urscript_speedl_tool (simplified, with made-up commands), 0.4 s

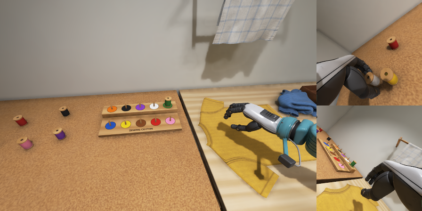R 260 362 343, -33 81 49, -46 -59 67, 24, tips 15 27 124, 21 66 125, 4 66 125. L -686 430 305, 0 100 0, 46 0 -89, 48, tips 15 -15 124, 21 -78 126, 4 -78 126. Base. Head 0 40. Camera 1259, 0 64 76, 100 0 0

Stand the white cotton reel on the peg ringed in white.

right: speedl(in_tool([0.000, 0.000, 0.000, 0.00, 0.00, 0.00]), a=5)
right: rq_move(191)
right: set_thumb([0.000, 0.000, 0.000])
right: set_index([0.000, 0.000, 0.000])
right: set_middle([0.000, 0.000, 0.000])
left: speedl(in_tool([0.000, 0.000, 0.000, 0.00, 0.00, 0.00]), a=5)
left: rq_move(199)
left: set_thumb([0.000, -0.037, 0.000])
left: set_index([0.000, 0.036, 0.000])
left: set_middle([0.000, 0.037, 0.000])
set_base([0.000, 0.000, 0.000])
set_head([0.00, 0.00])
